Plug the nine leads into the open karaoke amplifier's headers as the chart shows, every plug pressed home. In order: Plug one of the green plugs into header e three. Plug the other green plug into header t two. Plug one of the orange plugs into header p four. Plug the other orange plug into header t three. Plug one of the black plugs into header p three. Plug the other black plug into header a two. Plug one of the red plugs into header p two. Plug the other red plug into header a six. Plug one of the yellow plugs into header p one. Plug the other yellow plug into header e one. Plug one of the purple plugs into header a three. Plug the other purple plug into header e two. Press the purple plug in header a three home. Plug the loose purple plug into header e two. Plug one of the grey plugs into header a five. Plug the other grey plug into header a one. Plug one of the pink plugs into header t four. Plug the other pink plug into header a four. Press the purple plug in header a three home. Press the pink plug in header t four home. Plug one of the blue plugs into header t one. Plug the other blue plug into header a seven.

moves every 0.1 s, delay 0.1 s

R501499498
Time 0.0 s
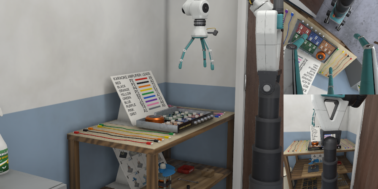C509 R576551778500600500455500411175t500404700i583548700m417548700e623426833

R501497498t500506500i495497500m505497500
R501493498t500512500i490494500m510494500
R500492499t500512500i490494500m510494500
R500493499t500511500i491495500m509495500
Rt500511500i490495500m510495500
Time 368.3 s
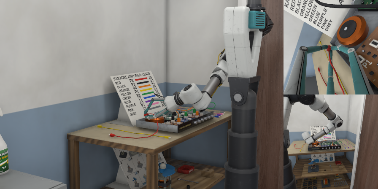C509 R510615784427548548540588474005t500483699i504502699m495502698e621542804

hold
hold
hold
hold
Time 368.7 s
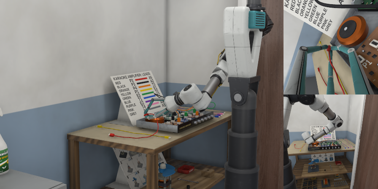C509 R510615784427548548540588474005t500483699i504502699m495502698e621542804

hold
hold
hold
hold
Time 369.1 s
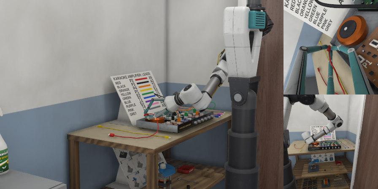C509 R510615784427548548540588474005t500483699i504502699m495502698e621542804

hold
hold
hold
hold
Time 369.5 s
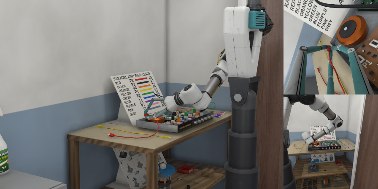C509 R510615784427548548540588474005t500483699i504502699m495502698e621542804

hold
hold
hold
hold
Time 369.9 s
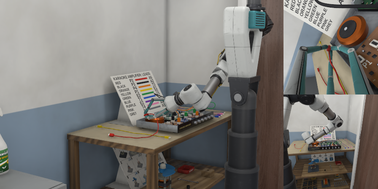C509 R510615784427548548540588474005t500483699i504502699m495502698e621542804

hold
hold
hold
hold
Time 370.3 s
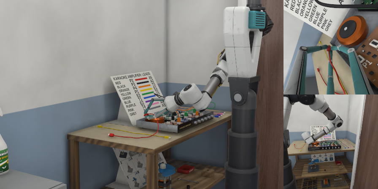C509 R510615784427548548540588474005t500483699i504502699m495502698e621542804

hold
hold
hold
hold
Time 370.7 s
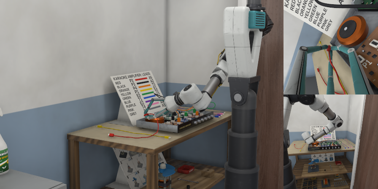C509 R510615784427548548540588474005t500483699i504502699m495502698e621542804

hold
hold
hold
hold
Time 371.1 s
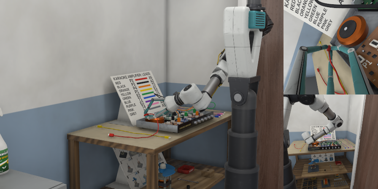C509 R510615784427548548540588474005t500483699i504502699m495502698e621542804

hold
hold
hold
hold
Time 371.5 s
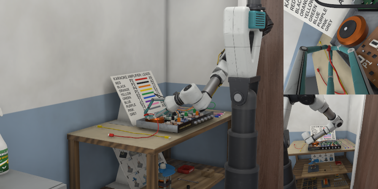C509 R510615784427548548540588474005t500483699i504502699m495502698e621542804

hold
hold
hold
hold
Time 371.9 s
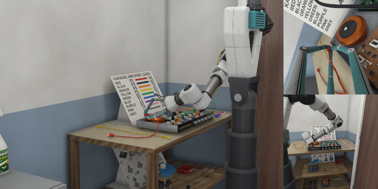C509 R510615784427548548540588474005t500483699i504502699m495502698e621542804

hold
hold
hold
hold
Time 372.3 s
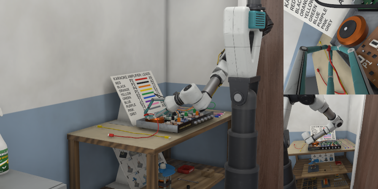C509 R510615784427548548540588474005t500483699i504502699m495502698e621542804

hold
hold
hold
hold
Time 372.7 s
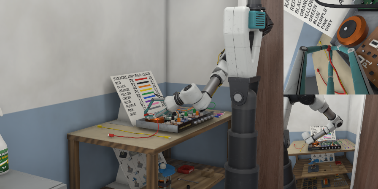C509 R510615784427548548540588474005t500483699i504502699m495502698e621542804

hold
hold
hold
hold
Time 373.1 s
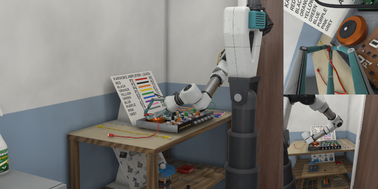C509 R510615784427548548540588474005t500483699i504502699m495502698e621542804

hold
hold
hold
hold
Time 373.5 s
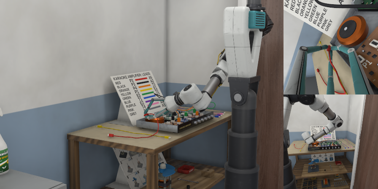C509 R510615784427548548540588474005t500483699i504502699m495502698e621542804

hold
hold
hold
hold
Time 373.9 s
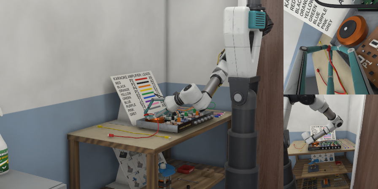C509 R510615784427548548540588474005t500483699i504502699m495502698e621542804

hold
hold
hold
hold
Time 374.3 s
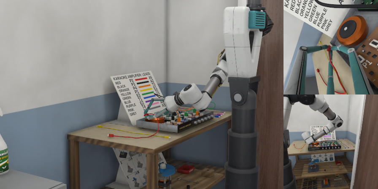C509 R510615784427548548540588474005t500483699i504502699m495502698e621542804

hold
hold
hold
hold
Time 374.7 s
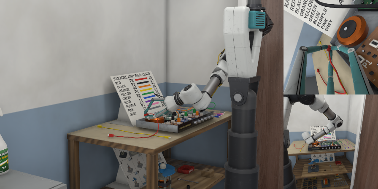C509 R510615784427548548540588474005t500483699i504502699m495502698e621542804

hold
hold
hold
hold
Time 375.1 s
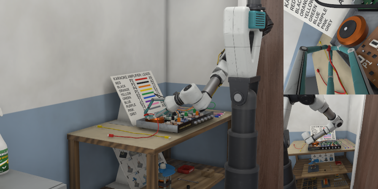C509 R510615784427548548540588474005t500483699i504502699m495502698e621542804

hold
hold
hold
hold
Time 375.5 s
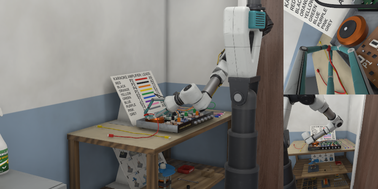C509 R510615784427548548540588474005t500483699i504502699m495502698e621542804

hold
hold
R500491499496501499500t500510497i486492494m514493494e503490506
R500483500491502497500t500518494i477487488m524487488
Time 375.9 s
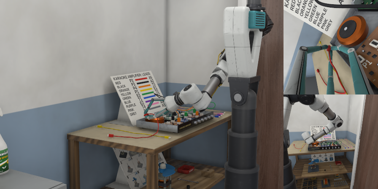C509 R510615784427548548540588474005t500483699i504502699m495502698e621542804

R500478501483505494500t500522492i471484484m529484485
R501477500476507491500m529484484
R502479501471511489500t500522492i471484484
R503480500468513488500
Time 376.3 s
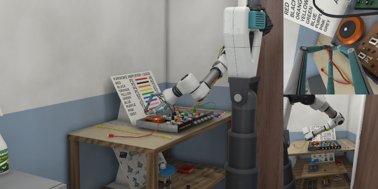C509 R511610784433561542543578455003t500484698i503501698m496501698e623536808

R506483500468517487500
R508486499468519488500
R511490498469522488500
R513494498470524488500
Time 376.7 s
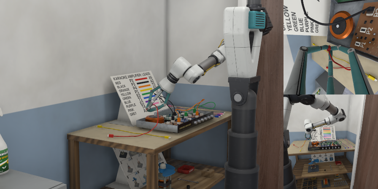C509 R514607784448581527540551424003t500484698i503501698m496501698e625527811

R514496499472526488500e502482505
R516498499474528489500e502485504
R517499501476529489500
R518501503478531490500
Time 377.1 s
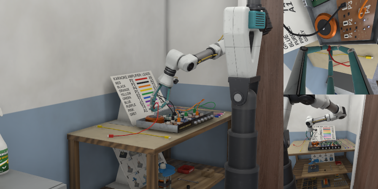C509 R519607783464593512518519404003t500484698i503501698m496501698e625521813

R520503505480533491500
R521505507483535492500
R524507510485536493500
R525509513487535494500
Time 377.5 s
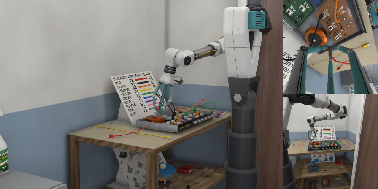C509 R526608784475597501482497402003t500484698i503501698m496501698e628519813

R525512515490531495500
R524517514492525496500
R517519510495516498500
R509520505
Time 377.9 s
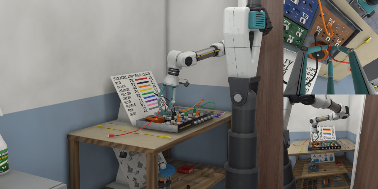C509 R535613789480598497450488414003t500484698i503501698m496501698e634520813

R503514501500503500500
hold
hold
hold
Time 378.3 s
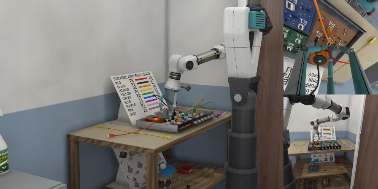C509 R536618790481598497446487417003t500484698i503501698m496501698e636522813

hold
hold
hold
hold
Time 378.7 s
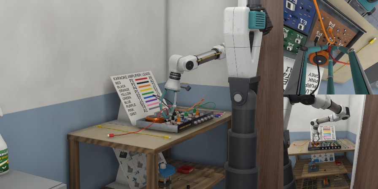C509 R536618790481598497446487417003t500484698i503501698m496501698e636522813

hold
hold
hold
hold
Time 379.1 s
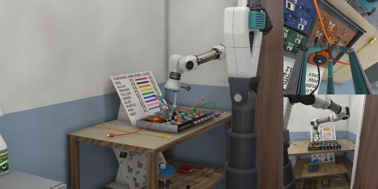C509 R536618790481598497446487417003t500484698i503501698m496501698e636522813

hold
hold
hold
hold
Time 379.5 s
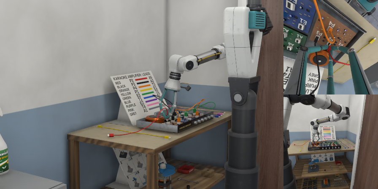C509 R536618790480598497446487417003t500484698i503501698m496501698e636522813

hold
hold
hold
hold
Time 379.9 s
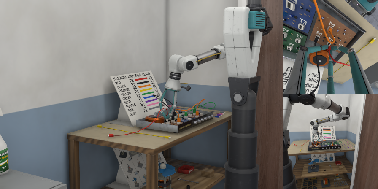C509 R536618790480598497446487417003t500484698i503501698m496501698e636522813

hold
hold
hold
hold
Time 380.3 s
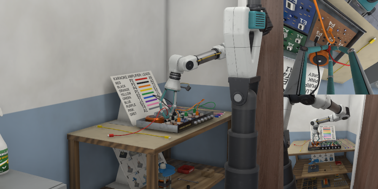C509 R536618790480598497446487417003t500484698i503501698m496501698e636522813

hold
hold
hold
hold
